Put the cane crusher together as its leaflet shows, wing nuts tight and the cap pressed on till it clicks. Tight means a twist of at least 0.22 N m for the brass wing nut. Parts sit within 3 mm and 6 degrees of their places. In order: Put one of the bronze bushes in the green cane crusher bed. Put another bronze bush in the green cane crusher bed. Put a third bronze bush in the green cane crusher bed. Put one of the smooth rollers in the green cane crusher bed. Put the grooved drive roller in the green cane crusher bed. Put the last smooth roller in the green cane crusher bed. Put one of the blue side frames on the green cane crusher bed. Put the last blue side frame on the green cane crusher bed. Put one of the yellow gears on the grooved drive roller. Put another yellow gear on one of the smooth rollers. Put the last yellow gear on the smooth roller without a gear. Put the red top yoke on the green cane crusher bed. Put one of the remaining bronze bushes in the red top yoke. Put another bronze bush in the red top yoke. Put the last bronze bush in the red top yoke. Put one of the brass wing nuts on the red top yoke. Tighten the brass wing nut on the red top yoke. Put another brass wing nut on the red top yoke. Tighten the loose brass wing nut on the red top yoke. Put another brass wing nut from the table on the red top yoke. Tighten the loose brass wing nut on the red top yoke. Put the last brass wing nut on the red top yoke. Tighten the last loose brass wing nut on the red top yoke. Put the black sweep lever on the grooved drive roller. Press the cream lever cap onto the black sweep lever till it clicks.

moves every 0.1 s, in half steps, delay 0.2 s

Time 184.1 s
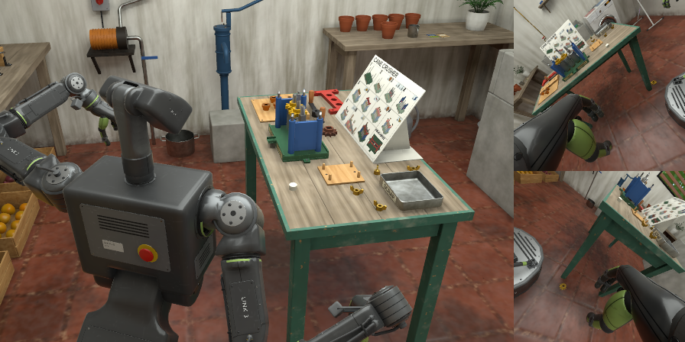C530 R562724438500600500498500600046t515516625i524577625m506577625r490540566l479539559e502705396 L386674591500600500402500480045t515483624i524423625m506423625r490460566l479461560e321645531

R501538502e500540500 L501538502e500540500
R500538503e499540498 L501538502e500540500
R498540501e497542500 L501542502e500542500
R500540500e500542500 L501542502e500542500
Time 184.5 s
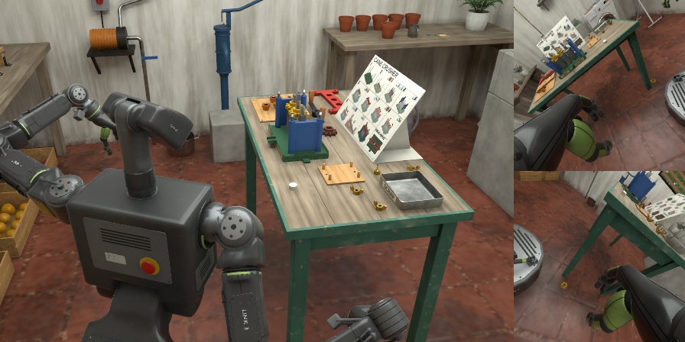C530 R562733439500600500498500600046t515516625i524577625m506577625r490540566l479539559e502714396 L386682591500600500402500480045t515483624i524423625m506423625r490460566l479461560e321653531

R501544502e500542500 L501544502e500544500
R501542502e500542500 L501540502e500542500
R501538502e500540500 L500538503e500540500
R501536502e500540500 L500538503e500540500
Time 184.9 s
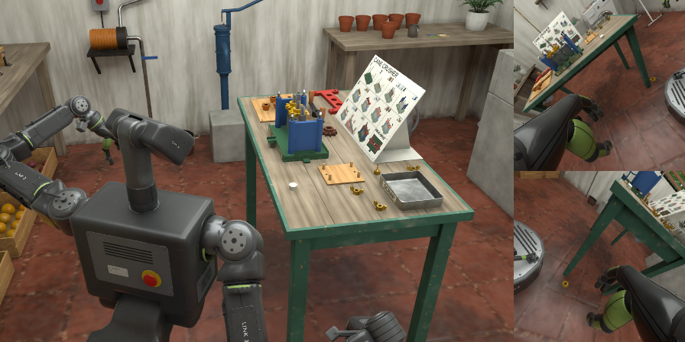C530 R562742438500600500498500600046t515516625i524577625m506577625r490540566l479539559e502723396 L386692591500600500402500480045t515483624i524423625m506423625r490460566l479461560e321663531

R501540502e500540500 L501542502e499540498
R500540500e500540500 L501540502e499540498
R500542500e499542498 L501540502e499542498
R501542502e500542500 L501542502e500542500
